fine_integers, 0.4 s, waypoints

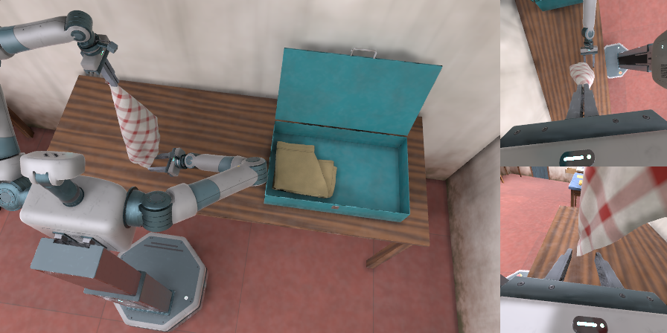R 449 -25 939, 7 86 -50, 100 -8 0, 57. L 497 4 1502, 0 -8 -100, -100 3 0, 4. Base. Camera -274 -590 2601, 42 5 -91, 14 -99 1
44863,-2480,93903,-16559,-15286,-9598,5672,49746,439,150212,21510,-22094,935,375,0,0,0

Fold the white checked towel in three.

44868,-2424,94358,-16460,-15215,-9675,3173,49695,377,150238,21341,-22265,921,630,0,36,2
